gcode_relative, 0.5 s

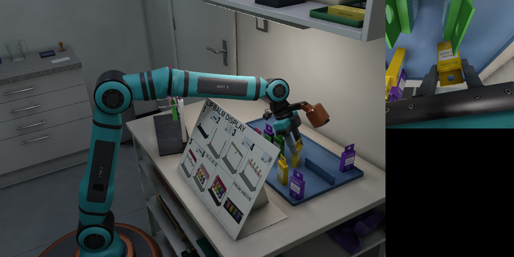R 739 -408 82, 13 -40 -91, 95 32 0, 45. Base. Camera -151 -1142 809, 46 74 -49, 82 -56 -8

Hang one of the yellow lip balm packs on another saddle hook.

G91 G1 X0.6 Y-0.3 Z51.6 A0.0 B0.0 C0.0 S43.3
